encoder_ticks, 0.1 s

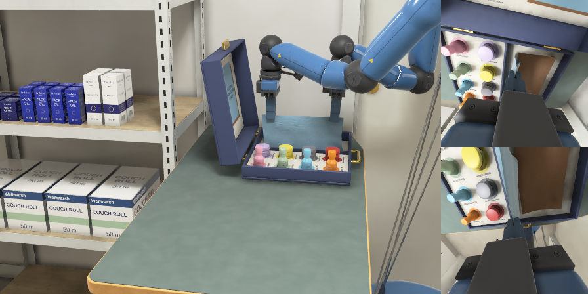R joints -30 -5 125 6 -113 33, 351 -34 143, 5 14 -99, 0 -99 -14, 3. L joints -28 32 74 0 -106 27, 556 -32 143, 0 0 -100, 0 -100 0, 3. Torso joints 779. Base. Camera 308 1728 661, 22 -92 -33, -97 -22 -2
1703,1993,3466,2114,761,2426,3,1734,2409,2895,2047,837,2360,3,779,0,0,2048

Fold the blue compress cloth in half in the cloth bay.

1704,1991,3462,2114,766,2426,5,1734,2408,2893,2046,840,2360,5,779,0,0,2048
